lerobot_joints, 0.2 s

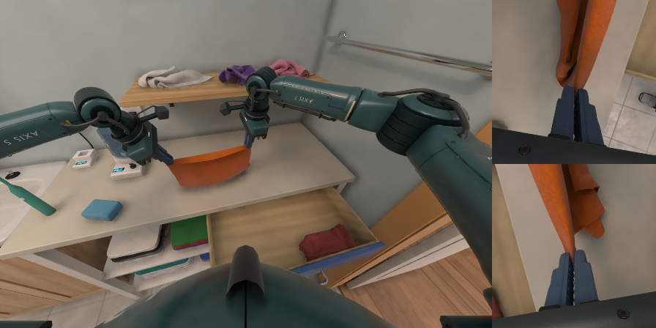R joints 93 14 -89 72 -92 79 -51, 569 -8 1077, 19 15 -97, 92 33 23, 4. L joints 90 63 -86 112 -93 71 -23, 485 235 1078, 32 -24 -92, -92 -33 -23, 4. Torso joints 472. Base. Head 0 43. Camera 112 0 1405, 73 0 -68, 0 -100 0
{"right_j1.pos": 93.4, "right_j2.pos": 13.8, "right_j3.pos": -89.5, "right_j4.pos": 72.2, "right_j5.pos": -92.2, "right_j6.pos": 79.3, "right_j7.pos": -51.3, "right_grip.pos": 3, "left_j1.pos": 90.3, "left_j2.pos": 63.3, "left_j3.pos": -86.2, "left_j4.pos": 112.0, "left_j5.pos": -93.2, "left_j6.pos": 70.7, "left_j7.pos": -23.3, "left_grip.pos": 3, "t1.pos": 472.1, "forward.pos": 0.0, "left.pos": 0.0, "turn_left.pos": 0.0, "pan.pos": -0.1, "tilt.pos": 42.9}

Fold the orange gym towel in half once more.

{"right_j1.pos": 97.0, "right_j2.pos": 15.2, "right_j3.pos": -87.9, "right_j4.pos": 75.2, "right_j5.pos": -92.5, "right_j6.pos": 80.4, "right_j7.pos": -48.6, "right_grip.pos": 3, "left_j1.pos": 93.8, "left_j2.pos": 63.5, "left_j3.pos": -83.6, "left_j4.pos": 113.2, "left_j5.pos": -92.6, "left_j6.pos": 74.3, "left_j7.pos": -23.7, "left_grip.pos": 3, "t1.pos": 472.1, "forward.pos": 0.0, "left.pos": 0.0, "turn_left.pos": 0.0, "pan.pos": -0.1, "tilt.pos": 42.9}
